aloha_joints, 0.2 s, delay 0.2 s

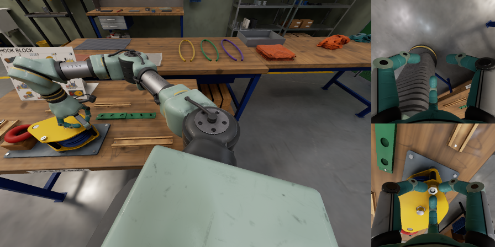R joints 89 41 -84 83 -131 117 80, 567 -271 931, 0 0 -100, -22 97 0, 25, tips 0 -21 132, 18 10 132, -18 10 132. L joints 130 68 -115 106 -115 122 -1, 415 410 1055, 0 -1 -100, 100 9 0, 57, tips 0 36 138, 32 -18 138, -32 -18 138. Torso joints 322. Base. Head -73 50. Camera 48 -73 1353, 18 -61 -77, -96 -29 0
[2.275, 1.192, -2.000, 1.843, -2.006, 2.135, -0.024, 0.40, 0.000, 0.036, 0.138, 0.032, -0.018, 0.138, -0.032, -0.018, 0.138, 1.556, 0.715, -1.468, 1.448, -2.281, 2.038, 1.394, 0.18, 0.000, -0.021, 0.132, 0.018, 0.010, 0.132, -0.018, 0.010, 0.132, 0.322, 0.000, 0.000, 0.000, -1.274, 0.874]

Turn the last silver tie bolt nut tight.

[2.275, 1.192, -2.000, 1.843, -2.006, 2.135, -0.024, 0.40, 0.000, 0.036, 0.138, 0.032, -0.018, 0.138, -0.032, -0.018, 0.138, 1.646, 0.726, -1.622, 1.469, -2.136, 1.912, 0.402, 0.18, 0.000, -0.020, 0.132, 0.018, 0.010, 0.132, -0.018, 0.009, 0.132, 0.322, 0.000, 0.000, 0.000, -1.273, 0.874]
